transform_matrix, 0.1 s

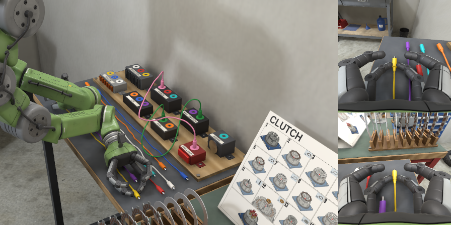R 308 -322 26, -7 -91 -41, -100 7 0, 36, tips 18 -26 131, 18 26 130, -18 11 144, -18 -12 143. L 309 270 26, -7 91 -41, 100 8 0, 36, tips 18 26 131, 18 -26 130, -18 -11 145, -18 11 145. Base. Camera -161 -1246 904, 45 72 -52, 85 -53 1
right matrix: -0.028 -0.997 -0.069 0.308 -0.406 0.074 -0.911 -0.322 0.914 0.003 -0.407 0.026; gripper: 0.036; thumb: 0.018 -0.026 0.131; index: 0.018 0.026 0.130; middle: -0.018 0.011 0.144; ring: -0.018 -0.012 0.143
left matrix: -0.032 0.997 -0.069 0.309 0.405 0.076 0.911 0.270 0.914 0.001 -0.406 0.026; gripper: 0.036; thumb: 0.018 0.026 0.131; index: 0.018 -0.026 0.130; middle: -0.018 -0.011 0.145; ring: -0.018 0.011 0.145
base: 0.000 0.000 0.000

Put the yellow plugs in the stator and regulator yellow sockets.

right matrix: -0.027 -0.997 -0.069 0.308 -0.410 0.074 -0.909 -0.322 0.912 0.003 -0.411 0.028; thumb: 0.018 -0.026 0.130; index: 0.018 0.026 0.131; middle: -0.019 0.001 0.139; ring: -0.018 -0.003 0.140
left matrix: -0.031 0.997 -0.069 0.310 0.410 0.076 0.909 0.269 0.912 0.000 -0.411 0.029; gripper: 0.037; middle: -0.018 0.002 0.139; ring: -0.018 -0.002 0.139
